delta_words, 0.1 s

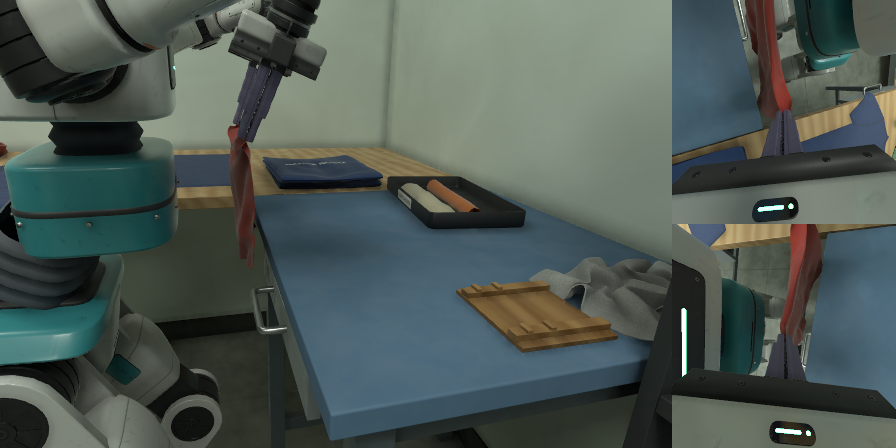R -140 82 717, -40 91 11, 90 36 24, 2. L -195 84 933, -33 93 -14, -91 -35 -23, 2. Base. Camera 1087, 1 31 95, 100 -3 0

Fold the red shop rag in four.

R right 18 down 1 away 5 tipright 2 close 2 L right 19 down 2 away 6 tipright 1 open 2 B500500500
